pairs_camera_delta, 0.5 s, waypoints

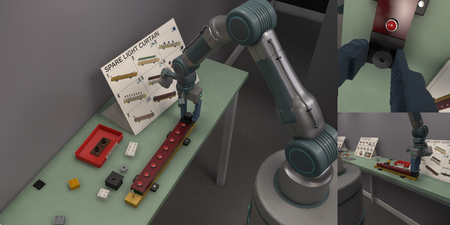R 64 4 1693, 1 70 72, -86 -35 36, 36. Base. Camera 1276, 0 -70 -71

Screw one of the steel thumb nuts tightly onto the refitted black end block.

position x=+1 y=+12 z=-12 rotation rx=-0.7 ry=-45.6 rz=-46.7 | base forward=+0 left=+0 turn_left=+0.0
